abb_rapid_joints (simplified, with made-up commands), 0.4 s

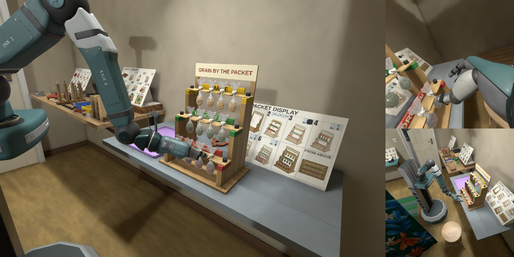R joints 19 45 121 -55 72, 648 -162 158, 83 32 -46, 37 -93 1, 38, tips 15 11 125, 15 84 126, 6 43 74. Torso joints 599. Base. Camera 413 -702 446, 35 88 -33, 93 -36 4
MoveAbsJ [18.9,45.3,120.6,-54.7,72.1], v10, fine, tool0;
g_MoveTo 37.9;
Set_thumb [15.1,10.7,124.8];
Set_index [15.3,83.8,126.0];
Set_middle [6.5,43.3,73.9];
Set_torso [598.9];
Set_base [0.0,0.0,0.0];

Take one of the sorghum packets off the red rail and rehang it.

MoveAbsJ [19.3,44.7,121.4,-54.8,72.0], v20, fine, tool0;
g_MoveTo 44.3;
Set_thumb [15.1,5.8,124.5];
Set_index [15.4,87.8,125.8];
Set_middle [6.4,43.4,73.8];
